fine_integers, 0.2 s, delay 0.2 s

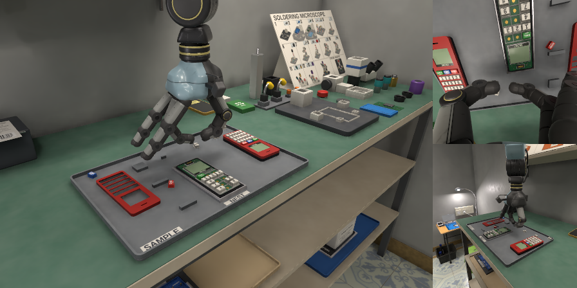R 493 -429 48, 0 0 -100, 56 83 0, 16, tips 0 -22 158, 30 122 160, 0 18 160, -30 125 157. Camera 170 102 345, 41 -80 -44, -89 -46 0
49335,-42932,4806,-9266,-29982,-5,1589,0,-2156,15813,3034,12153,15985,0,1762,15988,-3034,12470,15683

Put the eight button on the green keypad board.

52148,-47075,3196,-10823,-29489,27,1157,0,-1915,15759,3034,12453,15685,0,1600,15927,-3034,12570,15683
